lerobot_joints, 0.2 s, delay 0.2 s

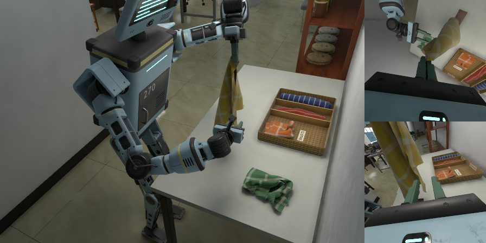R joints 54 24 -33 87 108 -69 -62, 502 -34 1061, -4 98 -21, 100 4 1, 32. L joints 114 25 -59 94 97 -100 -99, 459 54 1304, 22 -37 -90, -8 92 -39, 2. Torso joints 496. Base. Camera 809 -987 1825, -41 69 -60, 88 46 -7
{"right_j1.pos": 53.6, "right_j2.pos": 23.7, "right_j3.pos": -33.0, "right_j4.pos": 87.2, "right_j5.pos": 107.8, "right_j6.pos": -68.8, "right_j7.pos": -62.4, "right_grip.pos": 29, "left_j1.pos": 113.6, "left_j2.pos": 24.6, "left_j3.pos": -58.8, "left_j4.pos": 93.8, "left_j5.pos": 97.4, "left_j6.pos": -99.7, "left_j7.pos": -99.3, "left_grip.pos": 2, "t1.pos": 496.4, "forward.pos": 0.0, "left.pos": 0.0, "turn_left.pos": 0.0}

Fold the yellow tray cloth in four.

{"right_j1.pos": 50.3, "right_j2.pos": 21.8, "right_j3.pos": -32.8, "right_j4.pos": 80.6, "right_j5.pos": 112.0, "right_j6.pos": -71.4, "right_j7.pos": -72.8, "right_grip.pos": 32, "left_j1.pos": 113.4, "left_j2.pos": 24.6, "left_j3.pos": -58.8, "left_j4.pos": 93.8, "left_j5.pos": 97.4, "left_j6.pos": -99.7, "left_j7.pos": -99.4, "left_grip.pos": 0, "t1.pos": 497.0, "forward.pos": 0.0, "left.pos": 0.2, "turn_left.pos": 0.0}
